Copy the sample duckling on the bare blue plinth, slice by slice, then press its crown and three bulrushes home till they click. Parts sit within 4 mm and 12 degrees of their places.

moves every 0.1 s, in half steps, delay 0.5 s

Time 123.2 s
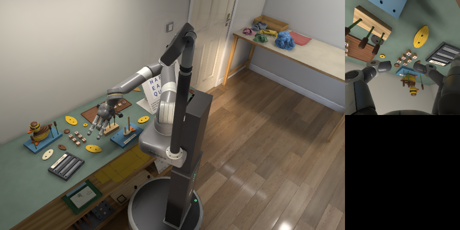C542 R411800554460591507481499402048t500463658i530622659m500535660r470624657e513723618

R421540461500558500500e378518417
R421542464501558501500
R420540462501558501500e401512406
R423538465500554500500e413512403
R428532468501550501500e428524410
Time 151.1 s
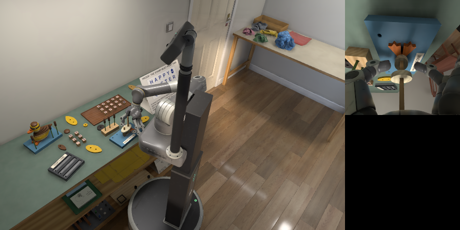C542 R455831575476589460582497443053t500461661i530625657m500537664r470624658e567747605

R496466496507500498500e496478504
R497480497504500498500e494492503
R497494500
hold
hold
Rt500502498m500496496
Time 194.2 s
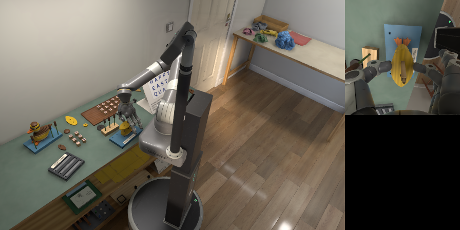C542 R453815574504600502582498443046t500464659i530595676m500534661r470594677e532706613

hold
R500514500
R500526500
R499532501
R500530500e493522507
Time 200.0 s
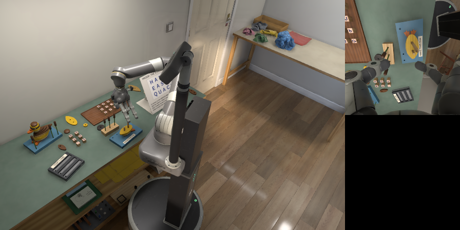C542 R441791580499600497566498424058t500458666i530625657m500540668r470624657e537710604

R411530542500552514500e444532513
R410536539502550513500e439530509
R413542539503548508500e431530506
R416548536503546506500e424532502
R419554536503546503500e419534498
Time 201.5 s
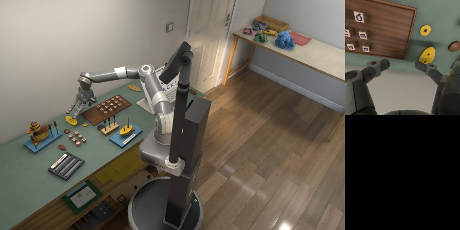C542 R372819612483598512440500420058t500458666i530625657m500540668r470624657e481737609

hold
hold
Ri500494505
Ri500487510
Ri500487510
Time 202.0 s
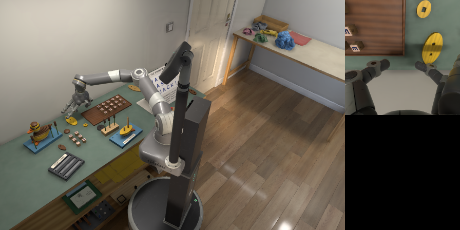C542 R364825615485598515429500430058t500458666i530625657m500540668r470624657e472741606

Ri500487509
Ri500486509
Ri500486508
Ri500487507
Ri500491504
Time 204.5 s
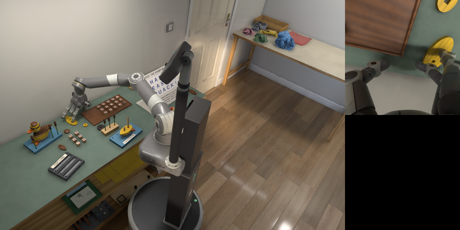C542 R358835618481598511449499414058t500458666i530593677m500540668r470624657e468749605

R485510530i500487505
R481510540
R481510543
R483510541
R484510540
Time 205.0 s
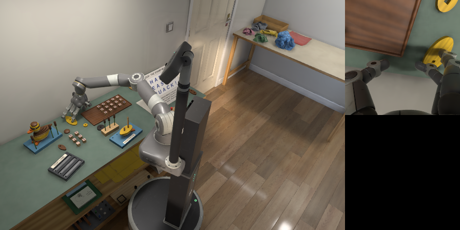C542 R358835618480598509449498414058t500458666i530593677m500540668r470624657e468750605

R488508527
R495504514
R497490506i500486505
R499476504i500485505
R500466503e503480500
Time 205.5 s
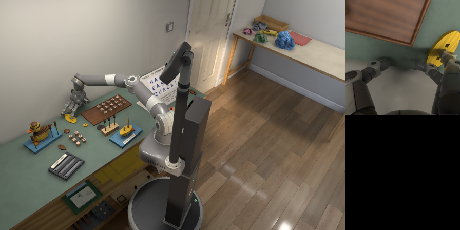C542 R353835628480598508450497413058t500458666i530593677m500540668r470624657e462753601

R500464500i500503499e503482500
R500476500i500510497e503490500
Ri500511497
hold
Ri500503499
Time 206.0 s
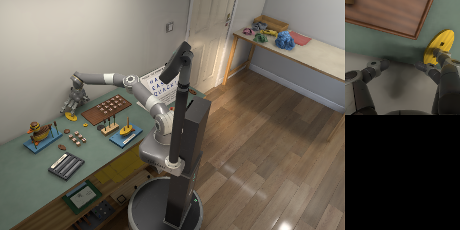C542 R352832630481598510449499414058t500458666i530580682m500540668r470624657e460752599

R503500497i500527485
R508494483496502496500i500525486
R513490466494504492500i500520488
R514492444490506488500i500514489
R511496430485510483500i500512491
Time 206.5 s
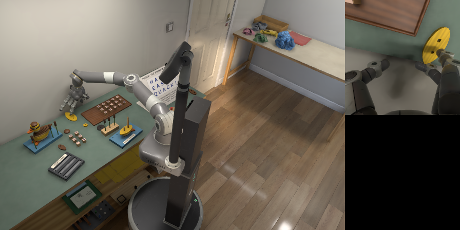C542 R352828631481598511449500414058t500458666i530590679m500540668r470624657e461750600

R493502432485512483500
R474508440487512485500
R462510456490510490500
R461506471494508494500
R470502485
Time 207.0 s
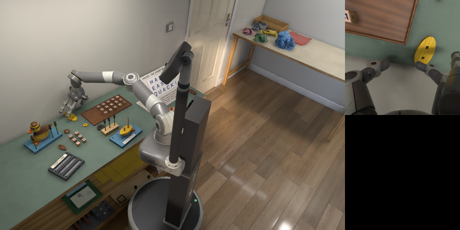C542 R355827621488599506446499416058t500458665i530618662m500540668r470624657e460747599

R479502491500504500500
hold
R497500500
hold
hold
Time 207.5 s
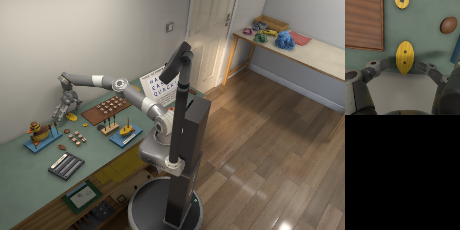C542 R348828609498600497438497422058t500458665i530624657m500540668r470624657e445750585

Rr500494505
Rr500487510
Rr500487510
Rr500486509
Rr500486509
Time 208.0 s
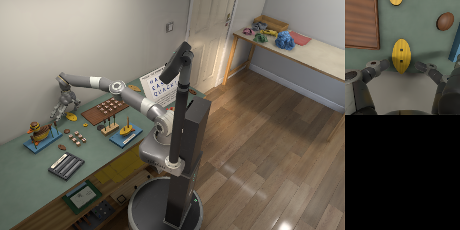C542 R346828608498600498437497423058t500458666i530624657m500540668r470624657e441752581

Rr500486508
Rr500485507
hold
Rr500493503
hold
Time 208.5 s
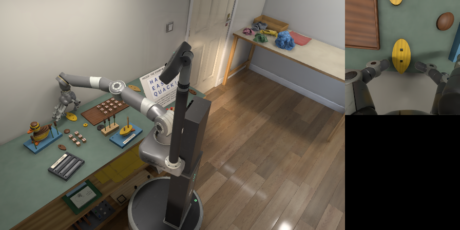C542 R346828608498600498437497423058t500458666i530624657m500540668r470608669e441752581

hold
R512502517501496499500
R525504535503492497500
R537504551503488497500e525500529
R543508560501486499500e526504536
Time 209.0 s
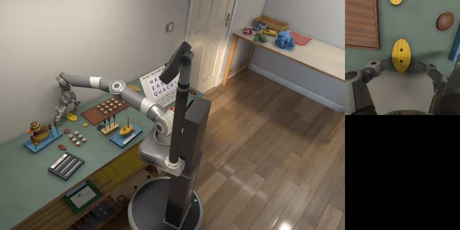C542 R346828608498600498437497423058t500458666i530624657m500540668r470591677e441752581

R541514558501488499500e529506533
R535518550501490499500
R526518536501492499500
R519518526501494499500
R510524512
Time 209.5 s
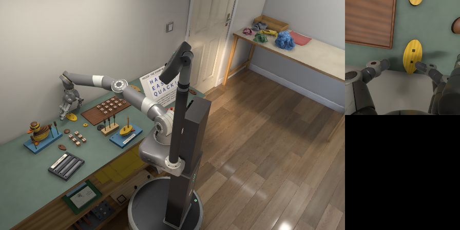C542 R352829616500600499443499418058t500458666i530624657m500540668r470591678e444751585

R502530504
R500520500
Rr500498501
Rr500496502
Rr500494503
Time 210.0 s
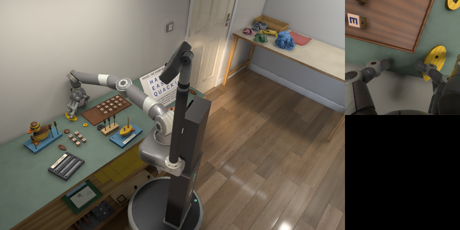C542 R359834627501600500450501414058t500458666i530624657m500540668r470590678e450753591

R497508497503500497500r500492503
R486510498r500490504
R474510498r500490503
R480510498r500490503
R494506497r500492502
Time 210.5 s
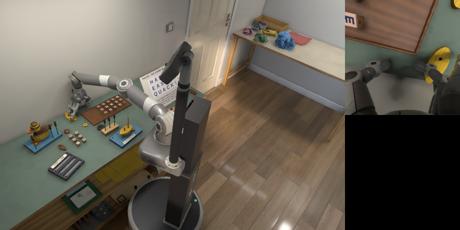C542 R359837627499600499449499414058t500458666i530624657m500540668r470593677e451755592

R500494500r500496502
R500480500r500499501
R500468497
R501464499r500505499
R501476499r500504498
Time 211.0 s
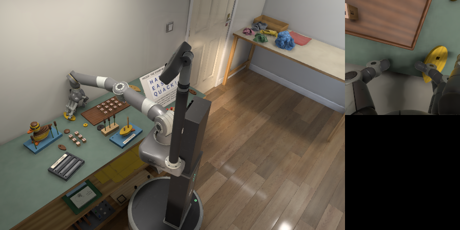C542 R356836627498600498450497413058t500458666i530624657m500540668r470588679e446757586

hold
R500500500
hold
Rr500501500
R498498496r500528485
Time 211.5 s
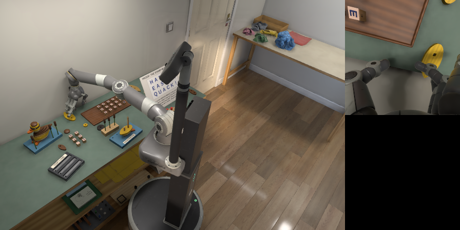C542 R356830627500600500449500414058t500458666i530624657m500540668r470589679e445754586

R491492480499502501500r500534480
R479488461499506501500
R470490441499510501500e488498489
R463496429496512502500r500505496
R467502436496510502500
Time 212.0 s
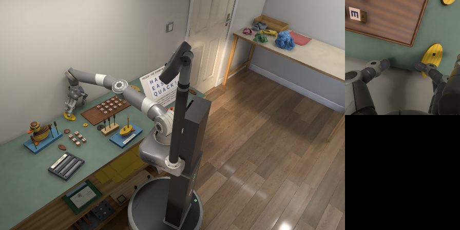C542 R356830627500600500449500414058t500458666i530624657m500540668r470591678e445753585

R473502447499508501500
R482502464500506500500r500501499
R487502476500504500500
R494502489
hold
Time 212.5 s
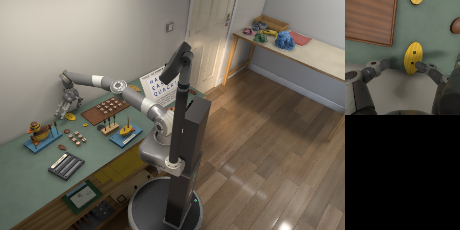C542 R348828613499600498443498418058t500458666i530624657m500540668r470624657e443752583

hold
hold
R500526503499498501500t500502497m500496494
R503548506t500504496m500499500r500501499
R503552506t500505499i500497502m500493499r500499500
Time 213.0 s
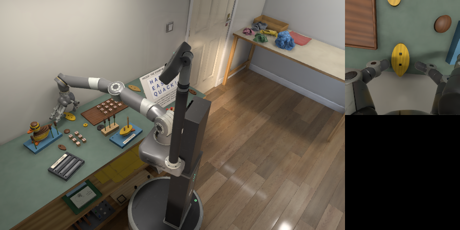C542 R345829606499600498439498420058t500458666i530624657m500540668r470623658e440752579

R501542501t500500499i500500499m500499498r500501498
R500528500t500502500i500501500m500497499r500502498
R500518500t500505500i500497503m500492497r500502499
R500508500t500499499i500501499m500501498r500505495
Rt500501500i500500501m500499499r500504497
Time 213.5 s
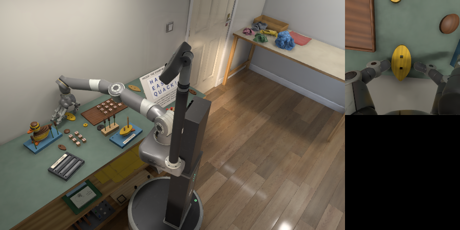C542 R345835606498600497440497420053t500461663i530624657m500537666r470623659e440755580

Ri500497503m500498499r500498501
Rt500502499i500494505m500496499r500493506
Ri500492506m500497498
Rt500503498i500494504m500497498r500492506
Ri500492505r500493505
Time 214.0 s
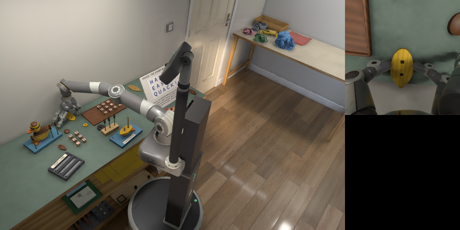C542 R345841606498600498440497420048t500463662i530622659m500534663r470622659e440758579

Rt500503498i500492505r500493505
Ri500493505m500497499r500493504
Ri500494504r500494504
Ri500494504r500495503
R500500500t500504497i500497502m500495498
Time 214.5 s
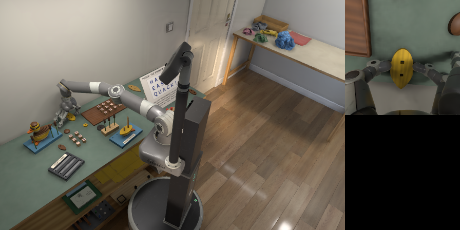C542 R345841606498600497440497420047t500463661i530615665m500533662r470614665e440758580

R501494501500498500500i500502499r500502499
R503486500i500506496r500505496
R507472498500498500500t500504498i500507496m500494497r500506496e512484517
R513460495500496500500i500505497m500493497e519476526
R524446492500490500500t500505498m500492496e536460540
R539438488500482500500m500491496
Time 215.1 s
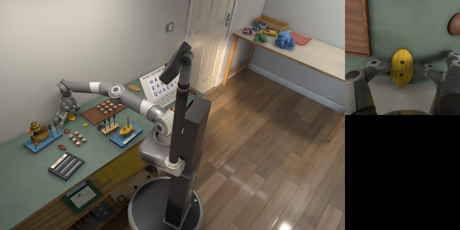C542 R345841606498600497440497420046t500464659i530605671m500533661r470606671e440758580

R559436484499476499500t500506498i500499500m500490496r500499501
R572438480499470499500
R581440475499466499500t500507498i500497501m500489496r500497502e583442554
R587440472499464499500t500508497i500497502m500488495e585446547
R588440474499464499500e580446538
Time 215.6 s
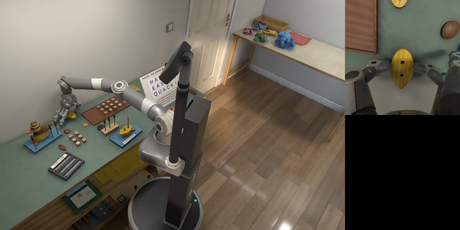C542 R348832605498600497444497417046t500464658i530612667m500533661r470612667e446752586

R588440474497464497500i500497502m500486495r500497502e579446528
R588440474497462497500e577446521
R588442474497462497500t500510497i500496502m500485494r500496502e577448515
R588448474499464499500t500510496i500496502m500484493e575454511
R590456472499464499500t500511496i500496502m500483493r500497502e577458507
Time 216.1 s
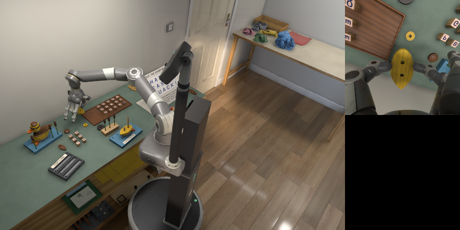C542 R368815600498600498470497405046t500464658i530609668m500533661r470610668e467735601

R590466472498462496500i500497502m500482493r500497502e575466505
R588476474498462496500e574474504
R587482475499462499500t500512495i500497502m500481492r500497502e575478502
R588484474499462499500e578480499
R588486471497462497500t500513495i500496502m500479491r500497501e575484497
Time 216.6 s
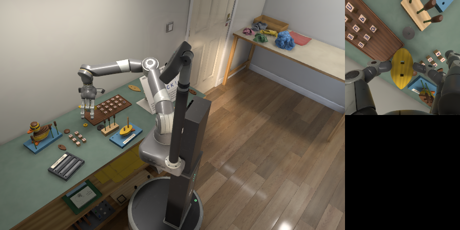C542 R392799592499600497505497400046t500464659i530605671m500533661r470605671e490721607

R587488472497462497500e575486494
R588492474499462499500t500514494i500496502m500478490r500498501e576490492
R588496474499464499500i500497502r500496502e578494491
R583504474499466499500e570500490
R574512477499468499500e565506490
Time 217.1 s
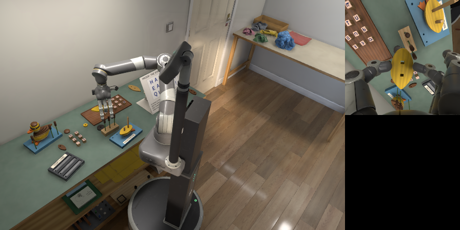C542 R417793585500600498540498408046t500464659i530601673m500533661r470602673e512714608

R562516481499472499500e552508492
R548516485500478497500e538508495
R535514489500486497500e527506495
R524510492499492499500
R513504495499494499500
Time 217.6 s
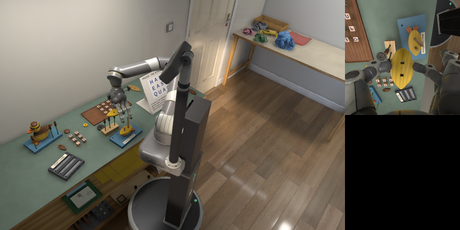C542 R441791578501600498569498428046t500464659i530597676m500533661r470597676e534711606

R503500500499498499500
hold
hold
R500506500
R500514500503500500500
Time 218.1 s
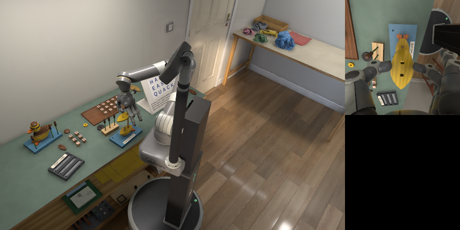C542 R453795574502600498581498441046t500464659i530596676m500533661r470596676e545714604

R500514500
R500512500
R500510500
R499508499
R500508497
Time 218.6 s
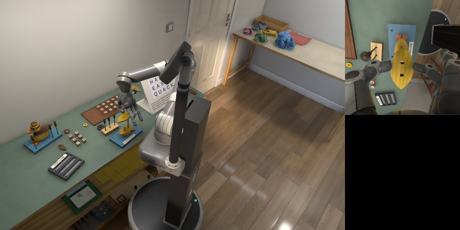C542 R453796574502600498582497442046t500464659i530596676m500533661r470596676e545714604

R500508500
hold
hold
R500500500
hold
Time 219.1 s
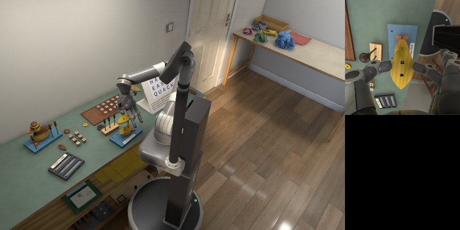C542 R453799574503600499582497442046t500464659i530596676m500533661r470596676e544714605

hold
R500506500500502500500
R500514500
R500524500
R500532500
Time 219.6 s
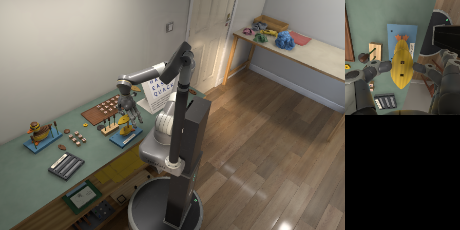C542 R453800574503600499582497442046t500464659i530596676m500533661r470596676e544715605

R500536500e493520513
R500536500e493522513
R500534500e493518510
R500532500
R500524500
R500514500
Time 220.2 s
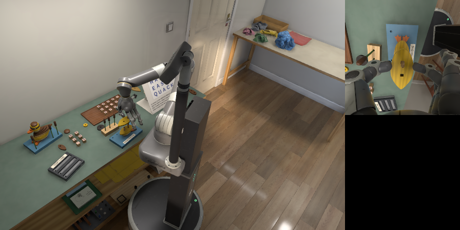C542 R453805574503600499581497441046t500464659i530596676m500533661r470596676e543716606

R500508500
R500508500
R500510500
R500510500
R500508500
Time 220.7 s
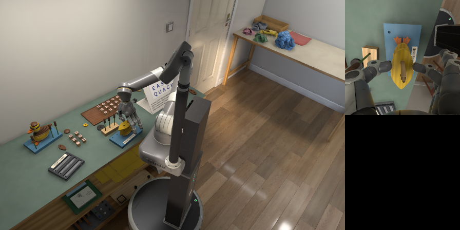C542 R453814574503600499581497442046t500464659i530596676m500533661r470596676e541721609

hold
hold
hold
R500510500
R500520500
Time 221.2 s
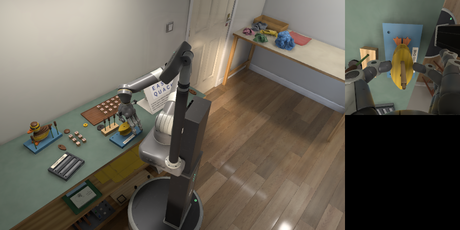C542 R453817574503600499581497442046t500464659i530596676m500533661r470596676e540722609

R499524499
R500522500e496518507
R500516500
R500512500
hold
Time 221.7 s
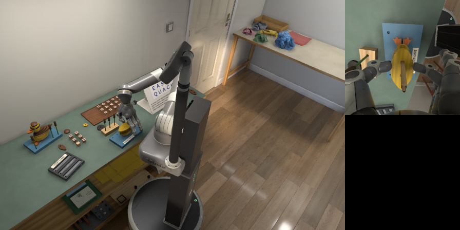C542 R453818574503600499581497442046t500464659i530596676m500533661r470596676e540722610

hold
hold
Rt500507498m500488496
Rt500501500m500499500
Rt500499502m500501500
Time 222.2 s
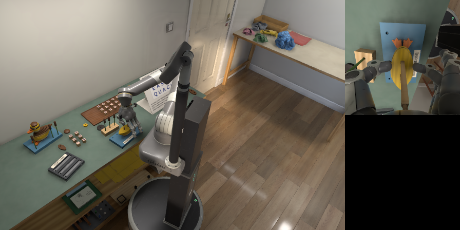C542 R453824574503600499581497442046t500464659i530596676m500533661r470596676e539725611

Rt500497505m500503501
Rt500496507m500505504
Rt500496506
Rt500499503
Rt500501498i500514492m500502503r500514492
Rt500500497i500520488m500501502r500517490
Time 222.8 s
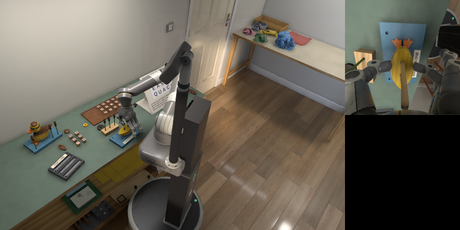C542 R453824574502600499581497442046t500464660i530596676m500533661r470596676e539725611

Rt500500497i500520487r500520487
Rt500499499i500515489r500515489
Rt500499500i500510492r500511492
Ri500507494r500507494
Rr500505496
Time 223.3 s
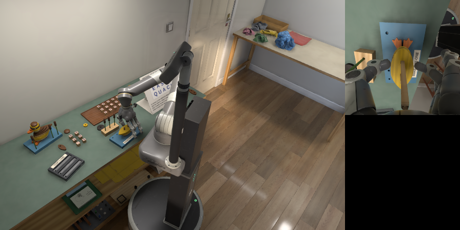C542 R453824574503600499581497442056t500460666i530603673m500539666r470602673e539725611

Ri500502498
R500496500
R500486500e500486500
R500472500e500470500
R500458500e501460499
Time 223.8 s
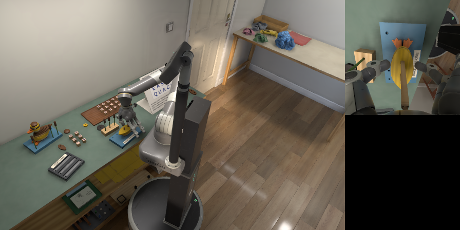C542 R453824574503600499581497442056t500460664i530623658m500539666r470622659e539725611

R500452500e503456497
R500456500e501458499
R500462500e500462500
R500466500e499466501
R500462500e499464501
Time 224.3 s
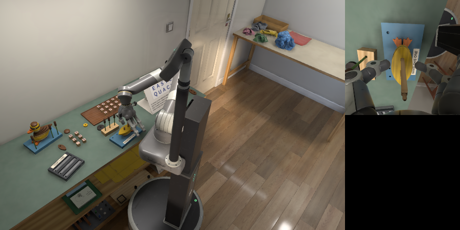C542 R453819574503600499581497442057t500459664i530624657m500539666r470625657e539722611

R500460500e500460500
R500462500e500460500
R500462500e500460500
R500464500e499462501
R500472500e496468504
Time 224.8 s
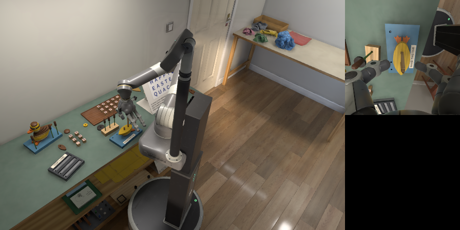C542 R453808574503600499581497441057t500459664i530624657m500539666r470625657e539711611

hold
hold
hold
hold
R500498500
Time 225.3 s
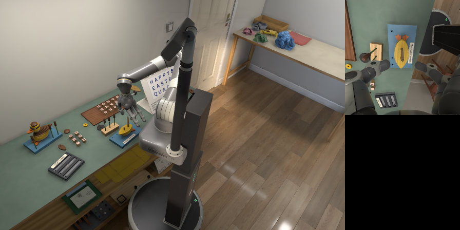C542 R453797574503600499581497442057t500459664i530624657m500539666r470625657e539700611

R500496500
R500478500500506500500
R500460500500516500500
R500462500500530500500
R500474500500544500500e513502498
